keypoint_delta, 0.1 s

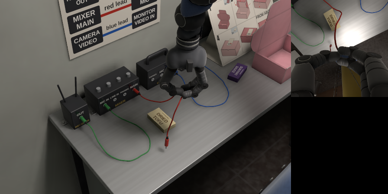R 111 678 746, 1 100 0, 99 -1 12, 0, tips 0 -9 159, 15 5 160, -15 4 160. Base. Camera 903, 0 68 73, 100 0 0

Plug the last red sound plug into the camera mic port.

R500500500t500504497i500497498m500496498 B500500500
